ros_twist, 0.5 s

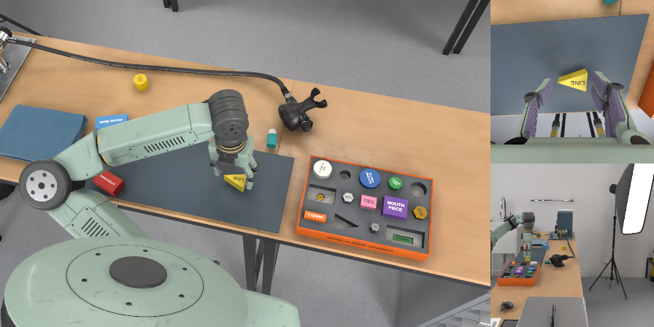R 536 1 53, -1 0 -100, -8 -100 1, 69. Camera 88 -147 1000, 45 12 -89, 22 -98 -2

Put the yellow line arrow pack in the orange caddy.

twist: {linear: {x: 0.000, y: 0.000, z: -0.014}, angular: {x: 0.00, y: 0.00, z: 0.00}}
gripper: {position: 0.069}
